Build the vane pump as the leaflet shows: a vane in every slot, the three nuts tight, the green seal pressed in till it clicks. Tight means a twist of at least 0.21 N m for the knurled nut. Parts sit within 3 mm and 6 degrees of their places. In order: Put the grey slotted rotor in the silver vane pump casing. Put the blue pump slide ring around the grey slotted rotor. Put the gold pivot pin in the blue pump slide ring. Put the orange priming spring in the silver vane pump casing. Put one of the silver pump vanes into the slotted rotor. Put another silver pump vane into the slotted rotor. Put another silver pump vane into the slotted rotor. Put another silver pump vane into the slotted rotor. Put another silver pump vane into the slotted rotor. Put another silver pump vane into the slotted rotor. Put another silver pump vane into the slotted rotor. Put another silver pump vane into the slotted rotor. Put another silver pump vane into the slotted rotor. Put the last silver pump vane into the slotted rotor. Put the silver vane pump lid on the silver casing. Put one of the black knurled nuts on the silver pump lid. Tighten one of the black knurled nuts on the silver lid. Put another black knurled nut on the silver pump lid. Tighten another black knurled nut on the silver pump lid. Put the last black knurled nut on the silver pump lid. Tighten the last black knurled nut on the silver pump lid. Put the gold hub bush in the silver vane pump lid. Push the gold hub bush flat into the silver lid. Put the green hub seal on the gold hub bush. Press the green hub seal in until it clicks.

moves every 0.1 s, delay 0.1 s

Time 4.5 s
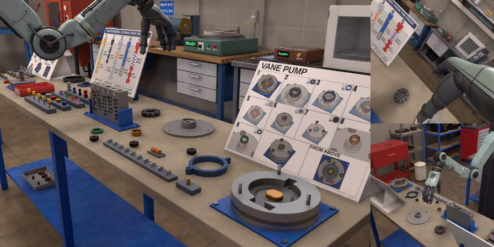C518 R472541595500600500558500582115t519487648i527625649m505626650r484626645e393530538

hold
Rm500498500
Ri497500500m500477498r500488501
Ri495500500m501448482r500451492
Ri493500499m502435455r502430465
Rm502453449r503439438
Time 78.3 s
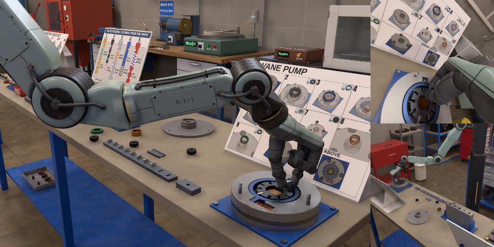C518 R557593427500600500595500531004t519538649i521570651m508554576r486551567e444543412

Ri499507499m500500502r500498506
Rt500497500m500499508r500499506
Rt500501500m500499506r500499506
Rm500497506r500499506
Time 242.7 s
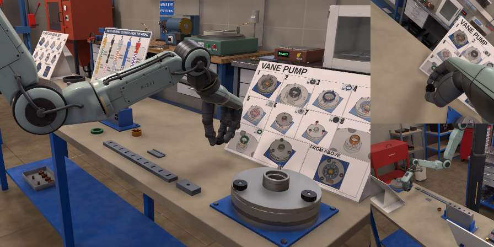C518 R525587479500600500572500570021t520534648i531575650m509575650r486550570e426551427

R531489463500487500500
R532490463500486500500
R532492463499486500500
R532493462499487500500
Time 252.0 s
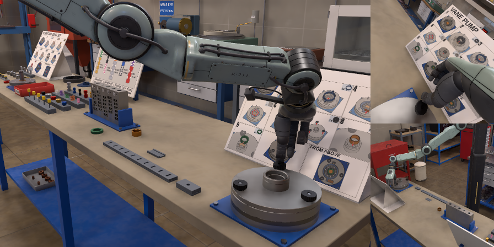C518 R562590453500600500534500594036t528533648i531588650m508589650r486548580e472513418

R488502481t492491502
R482503487t494482504
R478504496t498476505
R478505503t503469506
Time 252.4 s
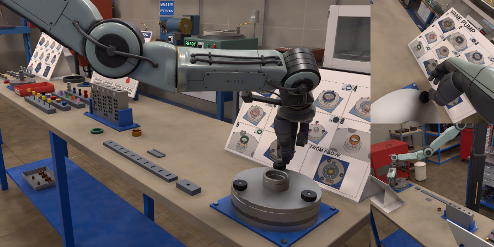C518 R559589449502600500534499594021t513548643i531588650m508589650r486548580e468520415

R484505510t508464506
R493505514t511460506
R506506512t510461504
R517506507t507468501
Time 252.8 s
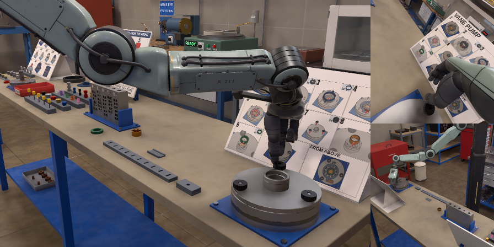C518 R555590456501600500534500594042t519527649i531588650m508589650r486548580e464524418

R518504494
R514503481t497484499
R506503473t492487499
R499503469t485485500
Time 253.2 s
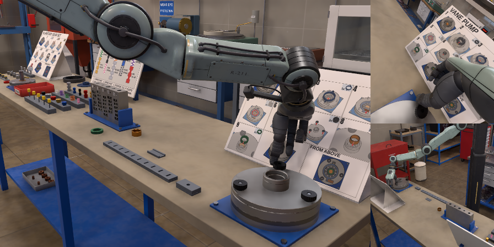C518 R561590455499600500535500594049t540520648i531588650m508589650r486548580e472513419

R492504472t481480501
R487504478t477475502
R485504490t473480501
R484502508t483505499
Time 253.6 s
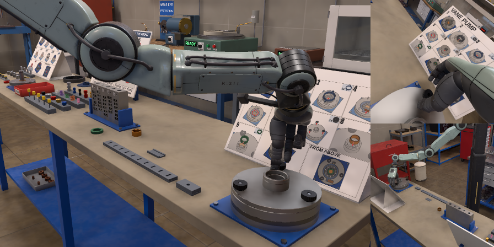C518 R557590446500600500536500593064t524505649i531588650m508589650r486548580e466522414

R490501521t496517500
R500500525t502519500
R511500520t506519500
R521500512t501521499
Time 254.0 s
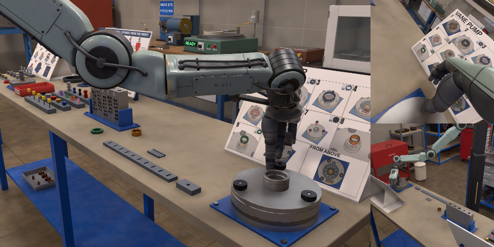C518 R554591455500600500535500594056t521513649i531588650m508589650r486548580e463526417

R522500500t498515498
R517500487t498507499
R509499478t499497500
R499498475t499493501
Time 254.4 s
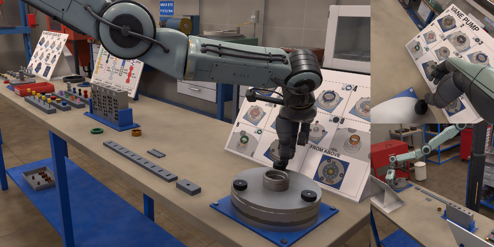C518 R562591453500600500534500594037t520532648i531588650m508589650r486548580e473512418

R490500481t500490501
R481503489t502488502
R476502500t506488502
R475502510t510493502
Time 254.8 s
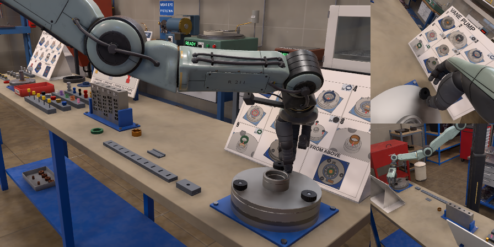C518 R559590446501600500534500594047t511522648i531588650m508589650r486548580e469519414

R483501519t512500501
R497501524t508506500
R510501521t504506499
R518501514t499506499
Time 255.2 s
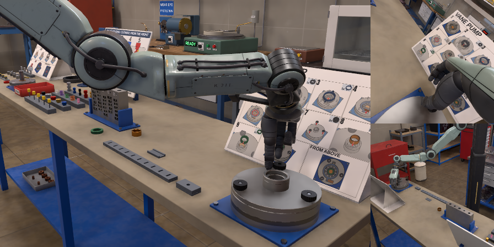C518 R554590454500600500534500594050t524519649i531588650m508589650r486548580e462526417

R520501505t497505499
R518500493t494504500
R514499483t495502500
R505499477
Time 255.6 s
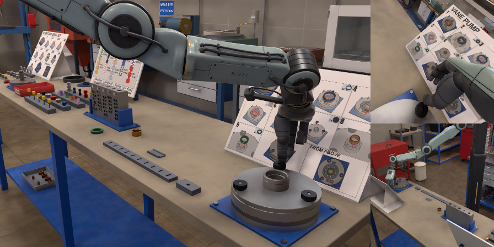C518 R562591455500600500534500594041t522528648i531588650m508589650r486548580e473513419

R496500475t497496500
R486502483t499494501
R480502492t502492501
R482501499t505493501
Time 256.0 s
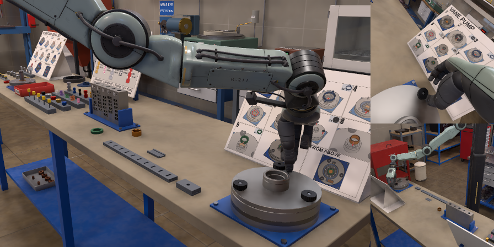C518 R560590446501600500534500594042t513527648i531588650m508589650r486548580e471516414

R489501502t509497501
Rt509501501
Rt508504500
Rt506506500
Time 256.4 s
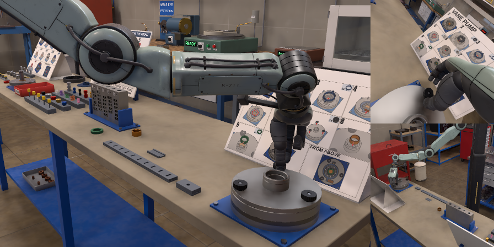C518 R557590446501600500534500594052t518517649i531588650m508589650r486548580e466523414

R494501505t505508499
R488501511t504509499
R489501518t504510499
R498501524t502511499
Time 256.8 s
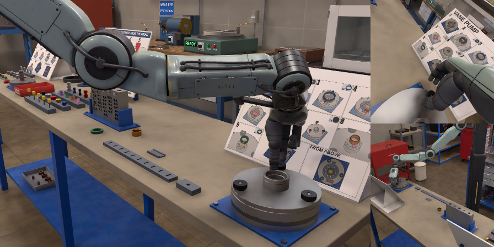C518 R554591449500600500534500594051t522518649i531588650m508589650r486548580e463525415

R510500522t499511499
R518500514
R519500504t497500500
R516499491t497496501
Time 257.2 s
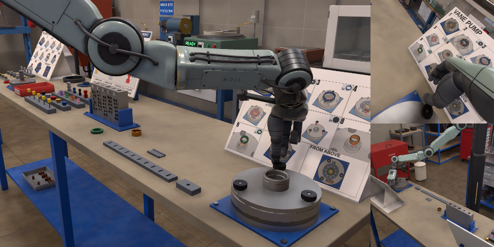C518 R559591457500600500534500594039t523530648i531588650m508589650r486548580e468520419

R511499481t497495501
R502499477
R492501478t499492501
R483502486t501489501
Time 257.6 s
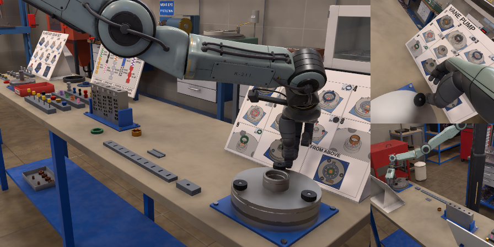C518 R562590449500600500534500594037t517532648i531588650m508589650r486548580e474511416

R477502496t504488501
R475502507t508492501
R480502517t511499501
R493501523t509505500
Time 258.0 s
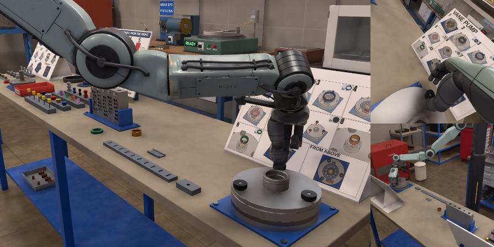C518 R554590448501600500534500594054t517515649i531588650m508589650r486548580e464525414

R506501523t505508500
R515501516t501507499
R519501508t499506500
R518500497t496505500
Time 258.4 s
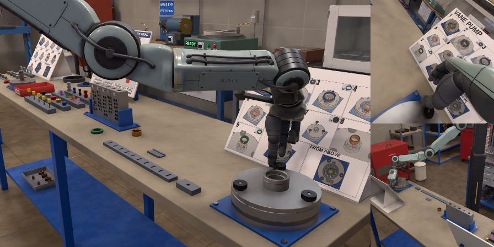C518 R557591457500600500534500594047t525522649i531588650m508589650r486548580e466522419

R516499486t496503500
R509500479t496500500
R499500475t496496500
R489501480t497494500
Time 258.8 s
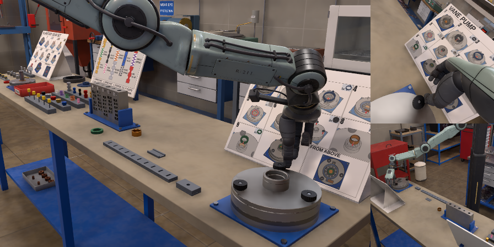C518 R563590451500600500534500594039t520530648i531588650m508589650r486548580e475509417

R482502489t500492501
R480502497t502493501
R485502501t507495501
Rt509499501
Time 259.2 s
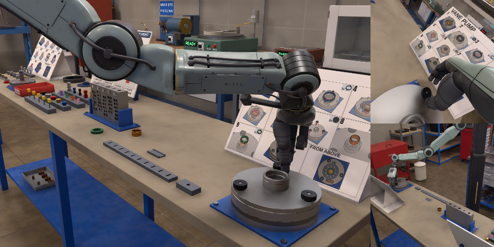C518 R557590446501600500534500594049t513520649i531588650m508589650r486548580e467521414

R497501502t508502500
Rt507505500
Rt505507500
Rt505508500
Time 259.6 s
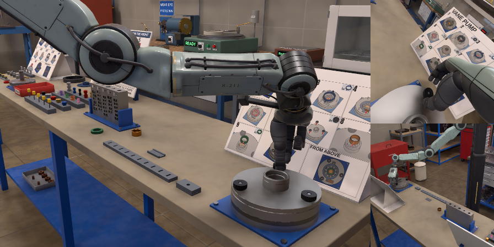C518 R557590446501600500534500594051t519518649i531588650m508589650r486548580e466523414

Rt504509499
Rt503509499
Rt503510499
R497501504t502511499
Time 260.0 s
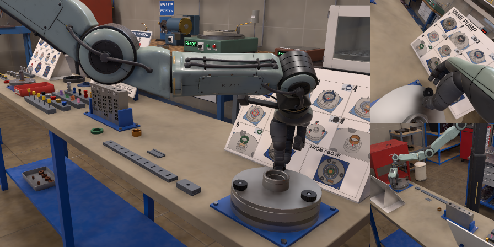C518 R557590446500600500534500594050t521519649i531588650m508589650r486548580e466523414

R492500509t502512499
R487500516t502513498
R493501523t502514498
R504501525t500514498
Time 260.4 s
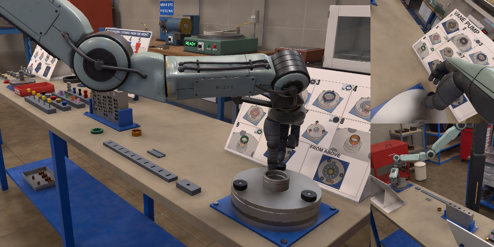C518 R553591450500600500534500594047t523522649i531588650m508589650r486548580e463526415

R515500519t498510499
R519500510t497498501
R518499497t497492501
R514499486
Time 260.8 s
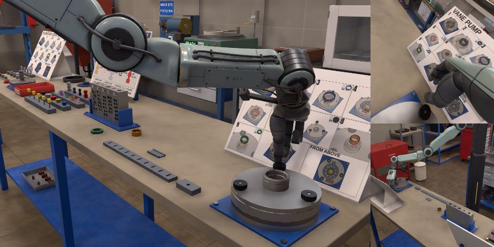C518 R560591457500600500534500594037t521532648i531588650m508589650r486548580e469518419

R506499479
R497500477t499496501
R487502482t500492501
R479503490t502490502
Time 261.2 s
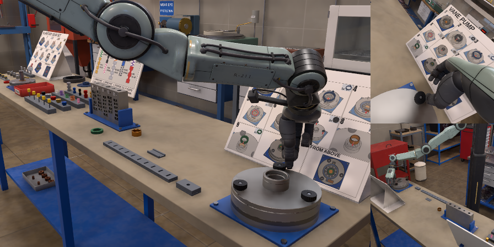C518 R562590448501600500534500594039t516530648i531588650m508589650r486548580e473513415

R481503497t506490502
R488502501t510495501
Rt511500500
Rt507503500
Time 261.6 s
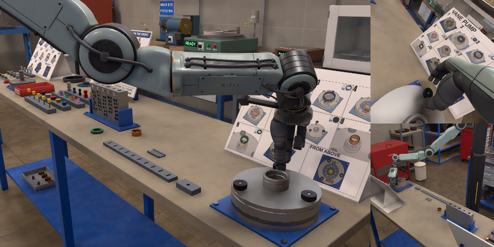C518 R557590446501600500534500594052t518517649i531588650m508589650r486548580e466523414

Rt506506500
R492500506t503508500
R485501513t502509499
R489501520t501510499
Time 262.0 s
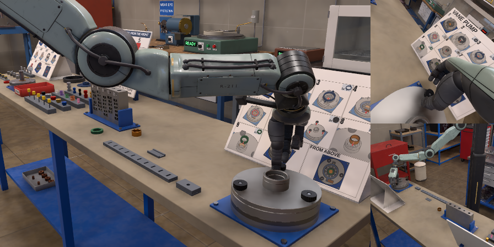C518 R555590447500600500534500594052t523517649i531588650m508589650r486548580e465524414

R500501524t499510499
R511501519t498507499
R518500511t497501500
R519500503t497497500
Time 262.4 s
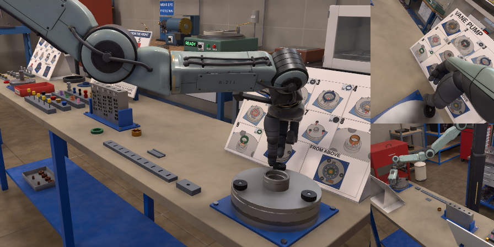C518 R557591456500600500534500594041t522528648i531588650m508589650r486548580e465523418

R516499492
R512499483
R504499478
R495501477t499496501
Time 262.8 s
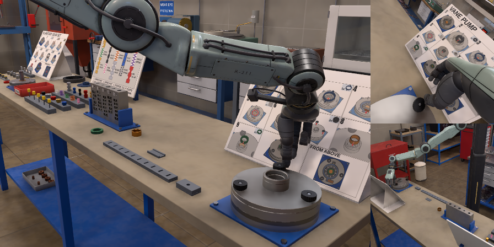C518 R563590452500600500534500594041t520528648i531588650m508589650r486548580e475509418

R486503484t500493501
R480502493t502490502
R480502497t505486502
Rt510483503
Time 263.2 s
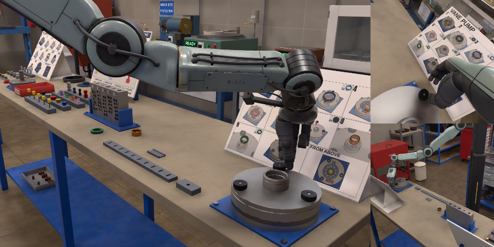C518 R559590447502600500534499594034t508535646i531588650m508589650r486548580e468519414

R489503497t512481504
Rt514478504
Rt516476504
R492503498t519475504
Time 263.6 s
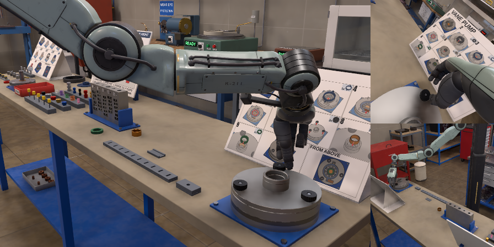C518 R558590447501600500533500594041t506528647i531588650m508589650r486548580e467522414

R502502503t522490501
R514500506t507503500
R518498507t497511499
R516496506t490515499
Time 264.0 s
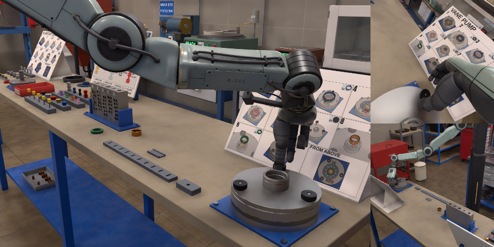C518 R560591448500600500534500594061t530508650i531588650m508589650r486548580e470518415

R511488505t488521499
R503483504t494521498
R492488497t498508499
R485495489t501499500
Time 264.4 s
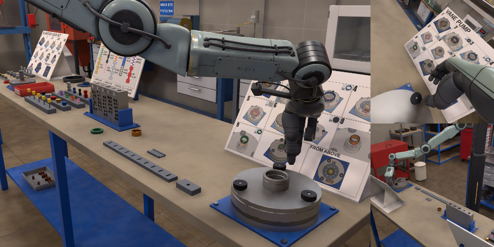C518 R563585449500600500534500594041t518528648i531588650m508589650r486548580e474511415

R482501485
R483504486t501496501
R487509491
R493515496t500499500
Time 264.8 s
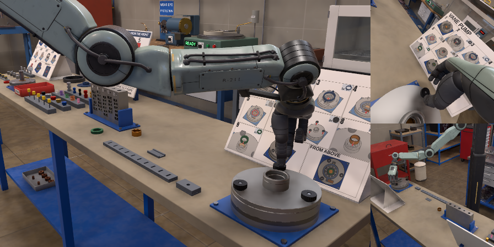C518 R556586444501600500534500594044t519525649i531588650m508589650r486548580e465524413

R499515502
R503508509
R504501511
hold
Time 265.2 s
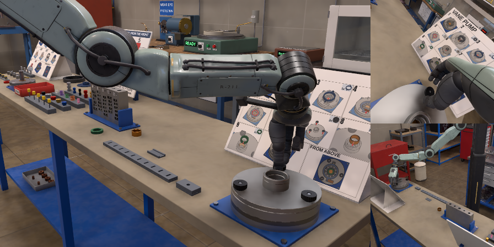C518 R556591446500600500534500594048t519521649i531588650m508589650r486548580e465524413

R501500503
Rt501506500
Rt501507500
R499500499t500503500i500496500m500496500
R497500492i500494500m500495500
R496500489m500494500
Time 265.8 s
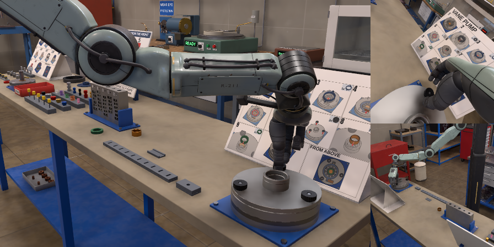C518 R556590446500600500534500594048t519520649i531587650m508588650r486548580e465523414

R497500492i500494500m500494500
Ri500494500m500494500
Ri500494500m500494500
Ri500494500m500494500
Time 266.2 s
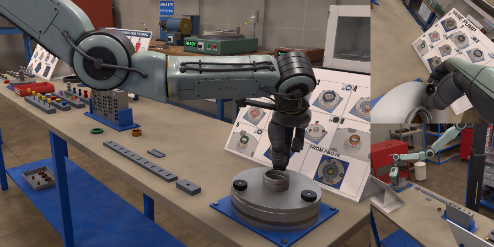C518 R555590443500600500534500594038t519522649i531580650m508580650r486548580e464525412

Ri500494500m500494500
Ri500494500m500494500
Ri500494500m500500499
Rt501509499i499497499m500497498
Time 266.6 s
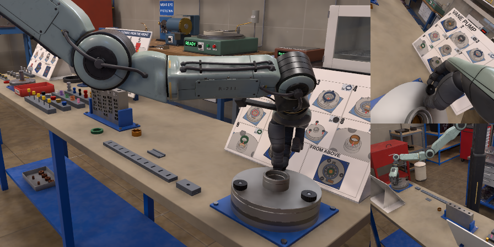C518 R555590443500600500534500594032t519522649i531573651m508574651r486548580e464525412

Rt501518497i498493497m499492496r500500497
Rt502527494i498489495m499488495r500500496
Rt502524493i498487495m499487494
R500499498500506500500t502524493i498485495m499485494r500500497
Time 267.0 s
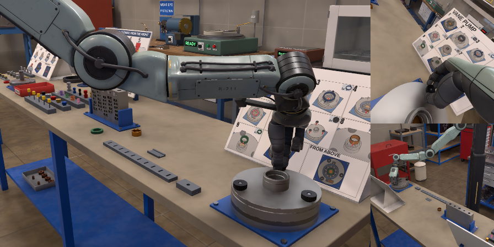C518 R555591443500600500534500594021t520532648i530571650m508573649r486548577e464525412

R500499499500517500500r500500497
R500499499500526500500r500500497
R500499498500531500500t505524493r500501497
R501499498500532500500i497488495m500484493r500501497
